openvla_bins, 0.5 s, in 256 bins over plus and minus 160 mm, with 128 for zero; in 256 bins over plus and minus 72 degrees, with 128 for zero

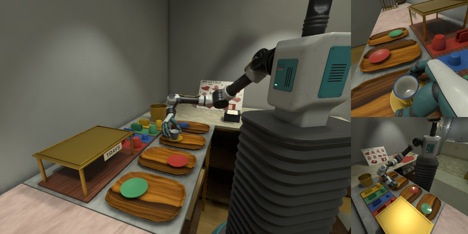R -6 98 959, 46 83 -30, -76 20 -62, 76, tips 15 1 124, 24 92 125, 6 93 126, -10 40 66, -21 39 59. Base. Camera 445, 2 -95 -32

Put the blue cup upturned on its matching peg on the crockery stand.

128 129 128 128 128 128 136 128 137 128 128 117 128 128 118 128 128 128 128 128 128 128 128 128 128
